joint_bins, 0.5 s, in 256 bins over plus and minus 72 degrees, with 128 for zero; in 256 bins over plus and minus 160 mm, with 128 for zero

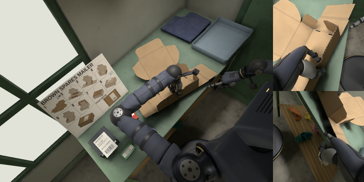R joints 85 91 -102 136 80 -47 -5, 349 -276 798, -6 -8 -99, 64 76 -10, 0, tips 26 84 87, 27 144 97, 5 40 64, -10 38 59, -21 38 54. L joints 88 26 -85 108 85 -83 58, 428 10 870, -45 9 -89, -79 42 45, 37, tips 18 -30 125, 24 -50 124, 1 -115 127, -8 -28 103, -20 -39 94. Torso joints 574. Camera 69 321 1712, 51 -11 -86, -43 -89 -14

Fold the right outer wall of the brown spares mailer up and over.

127 118 130 116 133 132 125 0 128 128 128 128 128 128 128 128 128 128 128 128 128 128 128 127 129 127 132 123 130 131 58 128 124 126 128 128 128 128 127 127 128 128 128 128 128 128 128
